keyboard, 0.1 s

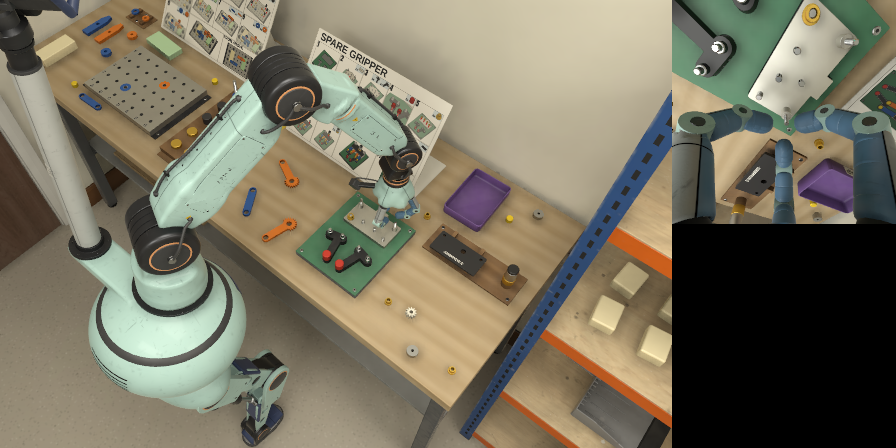R 135 1240 844, -1 100 0, 59 1 81, 24, tips 0 -20 132, 17 10 133, -17 10 133. Base. Camera 1322, 0 83 55, 100 0 0

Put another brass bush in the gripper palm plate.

> d25 w5 e4
